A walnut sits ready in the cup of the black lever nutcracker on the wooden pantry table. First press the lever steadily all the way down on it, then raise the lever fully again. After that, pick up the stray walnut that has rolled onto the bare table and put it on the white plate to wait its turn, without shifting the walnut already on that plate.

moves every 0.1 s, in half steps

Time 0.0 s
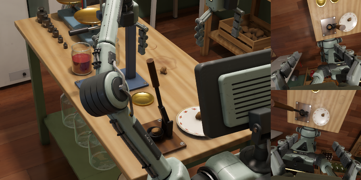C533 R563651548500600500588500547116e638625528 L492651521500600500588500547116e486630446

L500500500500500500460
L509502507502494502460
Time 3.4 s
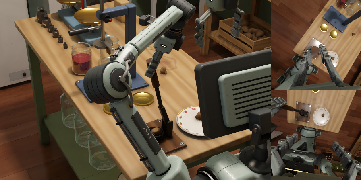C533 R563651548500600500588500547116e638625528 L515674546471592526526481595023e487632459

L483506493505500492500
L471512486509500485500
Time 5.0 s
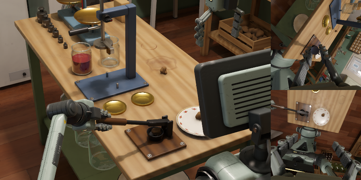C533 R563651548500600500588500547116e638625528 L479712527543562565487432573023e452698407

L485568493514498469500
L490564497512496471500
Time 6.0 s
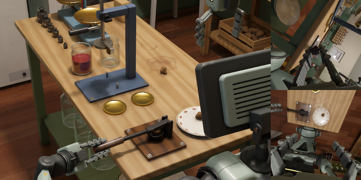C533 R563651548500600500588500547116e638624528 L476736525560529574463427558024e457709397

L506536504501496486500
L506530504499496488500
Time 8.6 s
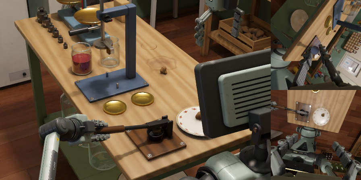C533 R563651548500600500588500547116e638625528 L477719526547557568480432571023e454703403

L525424514486502531500
L529426518486502531500
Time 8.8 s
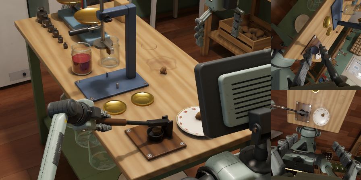C533 R563651548500600500588500547116e638624528 L480709527538568562490436576023e451698410

L536428519486502531500
L540432521486500531500e494420575
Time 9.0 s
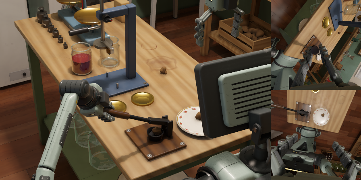C533 R563651548500600500588500547116e638624528 L483701529529576557498441580023e450690418

L544434525486502531500e504410576
L548438527486502531500e514406579
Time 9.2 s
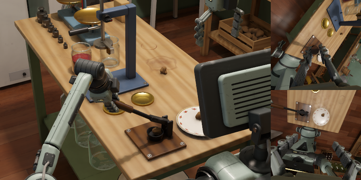C533 R563651548500600500588500547116e638625528 L486696531522582553503445583023e450680427

L550442528486502533500e526404582
L554446530486502533500
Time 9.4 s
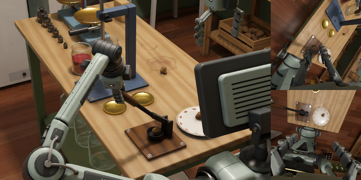C533 R563651548500600500588500547116e638624528 L492688534509588546511453588023e453669436

L557452532486502533500
L559456534486502531500
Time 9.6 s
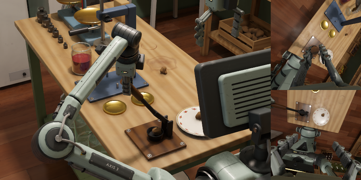C533 R563651548500600500588500547116e638625528 L498682537498592540517461590023e458659446

L559462532486502529500
L557468532488502529500e569430567
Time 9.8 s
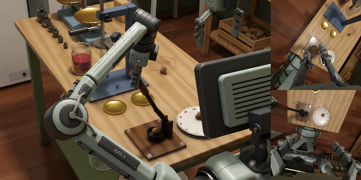C533 R563651548500600500588500547116e638625528 L504678540487593534521469593023e465650455

L550476528490502525500e566442555
L544482525492502521500
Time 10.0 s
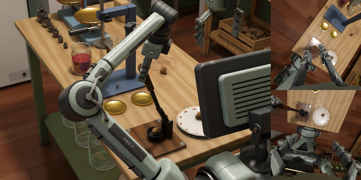C533 R563651548500600500588500547116e638624528 L510675543478593529523476594023e473643461

L536488519495502516500
L527492516497502512500
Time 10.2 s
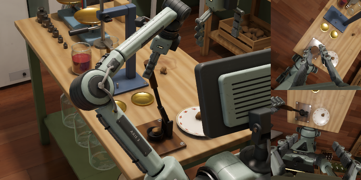C533 R563651548500600500588500547116e638624528 L513674545472592526525481595023e478640466

L517496509
hold
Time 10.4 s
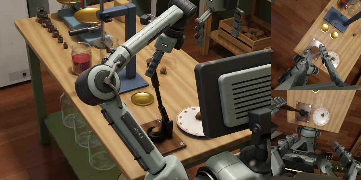C533 R563651548500600500588500547116e638624528 L515673546469592525525483595023e481639468

hold
hold
L502500502500500500500
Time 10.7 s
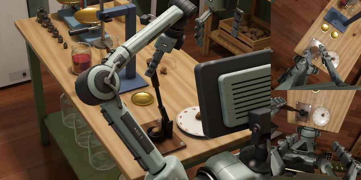C533 R563651548500600500588500547116e638625528 L515673546469592525525483595023e481639468

hold
hold
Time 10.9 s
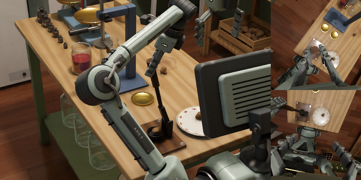C533 R563651548500600500588500547116e638625528 L515673546469592525525483595023e481639468

hold
L500500500
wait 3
R497510516502500500460e499508518 L500500500500500500537
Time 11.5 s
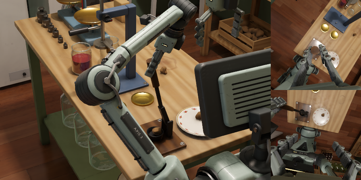C533 R563651548500600500588500547116e638625528 L515673546469592525525483595023e480639468

R493522535502500502460e499520540
R486536553504500504460e500530558
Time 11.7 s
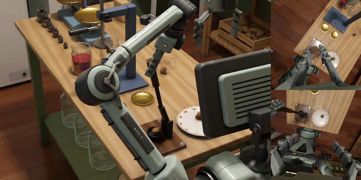C533 R562654552499600501588500547116e638627532 L515673546469592525525483595024e480639468

R483544567508500505500e500530552 L502496500
R480550580510500505500e499524538 L506480498502502500500
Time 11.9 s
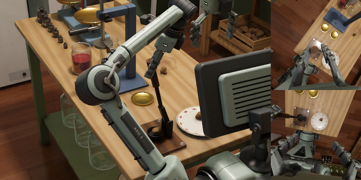C533 R560658559498600504588500547112e638630538 L515673546469592525525483595045e481639468

R478554584513500507460e498522532 L514460493
R478556586513500507460e500520532 L517438485
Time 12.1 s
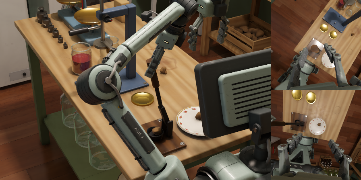C533 R558664568496600508588500547087e638632542 L516669545470592526526482595060e482637467

R480556588513500507473e498522530 L512424475
R478554586515500507500e496522528 L493430456
